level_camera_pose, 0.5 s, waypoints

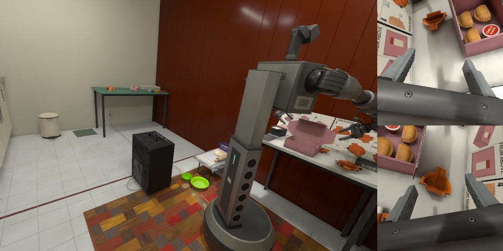R 1199 328 1177, -37 66 65, 46 -48 75, 80. L 956 329 1462, 58 55 -59, -81 49 -34, 80. Base. Camera 514, 4 31 95, 99 -12 0
R800582544463566565546452575080 L739582615558555441419549466080 B500500500

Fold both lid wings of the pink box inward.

R799582546462566565546453575080 L741583614557555439419547466080
